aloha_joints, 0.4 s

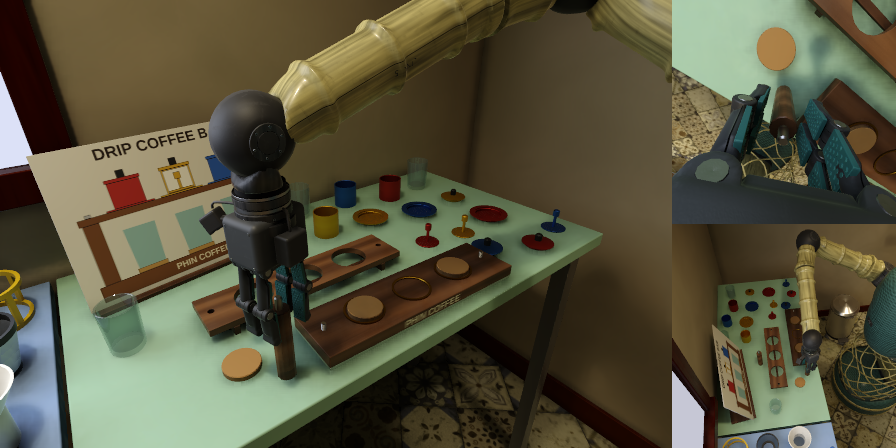R joints 120 7 69 103 118 70 -112, 590 203 102, -1 -1 -100, 30 -95 0, 42. Torso joints 459. Camera 210 367 433, 74 -50 -45, -58 -82 -3
[2.101, 0.114, 1.211, 1.798, 2.061, 1.214, -1.951, 0.37, 0.459]

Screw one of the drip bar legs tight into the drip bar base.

[2.091, 0.111, 1.203, 1.803, 2.048, 1.201, -1.943, 0.37, 0.459]
